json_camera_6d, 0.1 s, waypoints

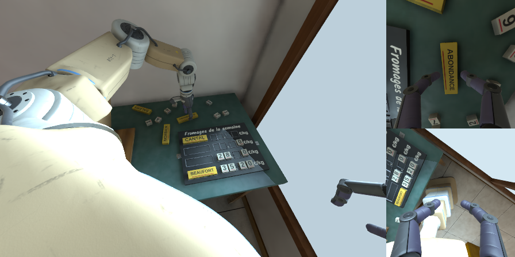R 316 165 247, 0 61 79, 64 61 -47, 40, tips 0 -29 146, 0 28 147. L -32 -79 742, 0 61 79, -41 -72 56, 40, tips 0 28 146, 0 -29 147. Base. Head 40 52. Camera 1432, 0 -61 -79
{"right": {"position": [0.316, 0.165, 0.247], "rotation": [0.768, -0.511, 0.386, 0.640, 0.608, -0.469], "gripper": 0.040, "thumb": [0.000, -0.029, 0.146], "index": [0.000, 0.028, 0.147]}, "left": {"position": [-0.032, -0.079, 0.742], "rotation": [-0.914, 0.322, -0.246, -0.406, -0.723, 0.559], "gripper": 0.040, "thumb": [0.000, 0.028, 0.146], "index": [0.000, -0.029, 0.147]}, "base": [0.000, 0.000, 0.000], "head": [0.697, 0.912]}

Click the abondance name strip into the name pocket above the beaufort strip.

{"right": {"position": [0.316, 0.165, 0.247], "rotation": [0.768, -0.512, 0.385, 0.641, 0.608, -0.469], "gripper": 0.040, "thumb": [0.000, -0.029, 0.146], "index": [0.000, 0.028, 0.147]}, "left": {"position": [-0.032, -0.072, 0.750], "rotation": [-0.916, 0.317, -0.246, -0.401, -0.726, 0.559], "gripper": 0.030, "thumb": [0.000, 0.023, 0.146], "index": [0.000, -0.023, 0.147]}, "base": [0.000, 0.000, -0.001], "head": [0.693, 0.912]}
